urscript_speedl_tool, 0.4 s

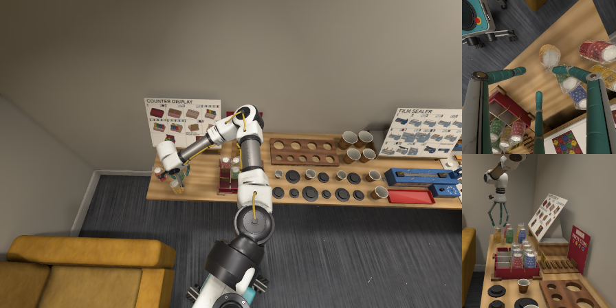R -268 1076 468, 1 100 0, -32 0 95, 62, tips 0 -37 199, 33 19 200, -32 19 200. Base. Head -59 60. Camera 1214, 0 86 50, 100 0 0

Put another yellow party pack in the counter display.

speedl(in_tool([0.070, 0.007, 0.014, 0.00, 0.01, 0.00]), a=5)
rq_move(165)
set_thumb([0.000, 0.000, 0.000])
set_index([0.000, 0.000, 0.000])
set_middle([0.000, 0.000, 0.000])
set_base([0.000, 0.000, 0.000])
set_head([0.00, 0.00])
